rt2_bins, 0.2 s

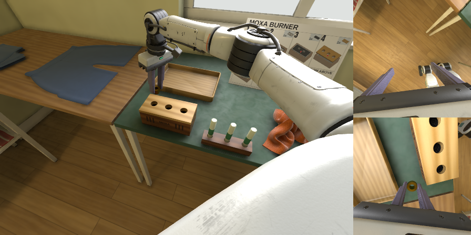R 654 -236 876, 10 7 -99, -30 95 4, 34. L 399 300 1013, 0 0 -100, 0 -100 0, 128. Base. Head -30 48. Camera 138 -40 1288, 58 -34 -74, -50 -87 0

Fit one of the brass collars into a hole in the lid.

0 121 132 152 133 130 147 206 128 128 128 128 128 128 0 128 128 128 128 128
